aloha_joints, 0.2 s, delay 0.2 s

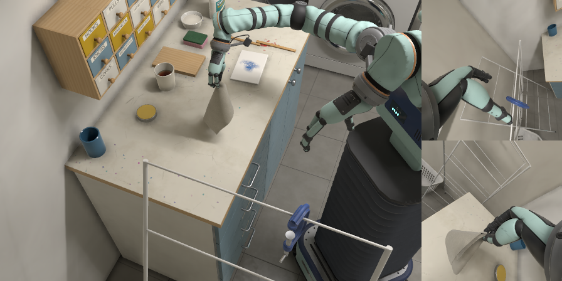R joints 31 74 -10 88 123 -89 -5, 480 -418 249, 2 2 -100, 74 67 3, 0, tips 12 31 104, 18 43 105, 4 43 105. L joints 130 56 -71 77 140 -125 95, 450 127 616, 0 0 -100, -100 0 0, 81, tips 13 10 103, 18 -89 104, 3 -89 105. Torso joints 372. Camera 808 527 1290, -17 -57 -80, -93 36 -5
[2.263, 0.979, -1.233, 1.345, 2.449, -2.184, 1.658, 1.00, 0.013, 0.010, 0.103, 0.018, -0.089, 0.104, 0.003, -0.089, 0.105, 0.539, 1.298, -0.178, 1.543, 2.144, -1.547, -0.092, 0.00, 0.012, 0.031, 0.104, 0.018, 0.043, 0.105, 0.004, 0.043, 0.105, 0.372]

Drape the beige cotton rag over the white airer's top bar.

[2.263, 0.979, -1.233, 1.345, 2.449, -2.184, 1.658, 1.00, 0.013, 0.010, 0.103, 0.018, -0.089, 0.104, 0.003, -0.089, 0.105, 0.539, 1.298, -0.178, 1.544, 2.144, -1.547, -0.092, 0.00, 0.013, 0.032, 0.104, 0.017, 0.041, 0.105, 0.004, 0.043, 0.105, 0.372]
